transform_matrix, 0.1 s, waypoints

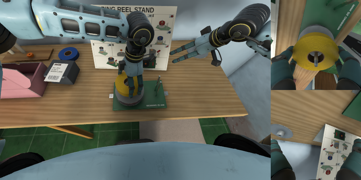R 495 -288 952, 50 16 -85, -30 95 0, 112, tips 18 -94 113, 19 94 113, -19 95 113, -19 -94 113. L 379 -3 919, -6 17 -98, -94 -34 0, 105, tips 19 59 131, 19 -61 131, -19 -60 132, -19 60 132. Base. Camera 120 -8 1305, 49 -4 -87, -9 -100 0
right matrix: -0.816 -0.297 0.495 0.495 -0.252 0.955 0.157 -0.288 -0.520 0.003 -0.854 0.952; gripper: 0.112; thumb: 0.018 -0.094 0.113; index: 0.019 0.094 0.113; middle: -0.019 0.095 0.113; ring: -0.019 -0.094 0.113
left matrix: 0.335 -0.940 -0.061 0.379 -0.925 -0.340 0.166 -0.003 -0.177 0.001 -0.984 0.919; gripper: 0.105; thumb: 0.019 0.059 0.131; index: 0.019 -0.061 0.131; middle: -0.019 -0.060 0.132; ring: -0.019 0.060 0.132
base: 0.000 0.000 0.000

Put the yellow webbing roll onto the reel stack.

right matrix: -0.815 -0.301 0.494 0.496 -0.255 0.954 0.160 -0.287 -0.520 0.005 -0.854 0.953; index: 0.019 0.095 0.113; middle: -0.019 0.094 0.113; ring: -0.019 -0.095 0.112
left matrix: 0.326 -0.943 -0.062 0.378 -0.929 -0.332 0.165 -0.003 -0.176 0.004 -0.984 0.888; gripper: 0.090; thumb: 0.019 0.035 0.134; index: 0.019 -0.023 0.134; middle: -0.019 -0.021 0.133; ring: -0.019 0.022 0.134
